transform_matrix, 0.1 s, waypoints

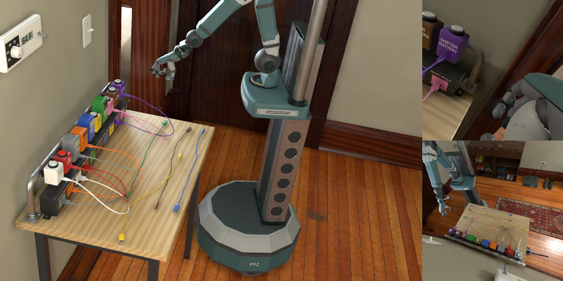R 520 11 167, 8 24 -97, 93 -36 -1, 15, tips 17 26 106, 17 68 108, 6 43 74. Base. Camera 577 2055 1216, -13 -83 -55, -99 8 11
matrix: 0.348 0.934 0.084 0.520 0.902 -0.358 0.241 0.011 0.255 -0.008 -0.967 0.167; gripper: 0.015; thumb: 0.017 0.026 0.106; index: 0.017 0.068 0.108; middle: 0.006 0.043 0.074
base: 0.000 0.000 0.000

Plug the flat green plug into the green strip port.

matrix: 0.347 0.934 0.087 0.520 0.904 -0.358 0.234 0.011 0.250 -0.003 -0.968 0.168; index: 0.017 0.069 0.107; middle: 0.006 0.043 0.073
base: 0.000 0.000 0.031
